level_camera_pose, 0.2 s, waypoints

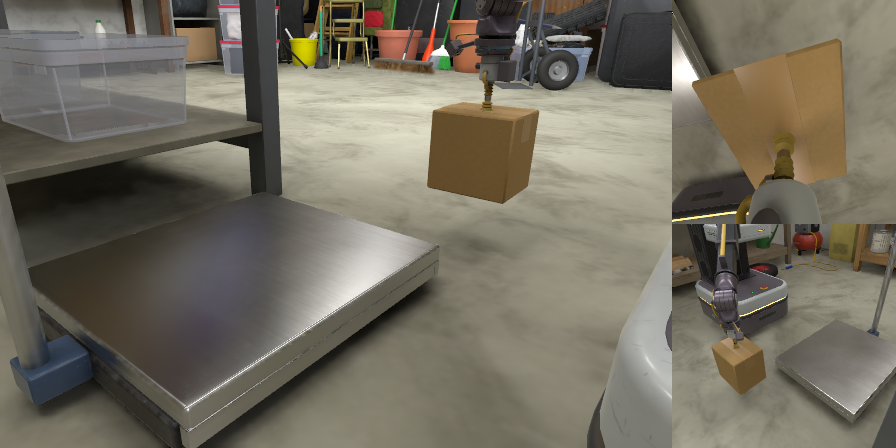R 286 156 954, 0 100 0, 64 0 77, 0. Camera 437, 0 38 93, 100 0 0
R572539489500600500564500577000

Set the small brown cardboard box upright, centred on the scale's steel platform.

R558537482500600500564500577000
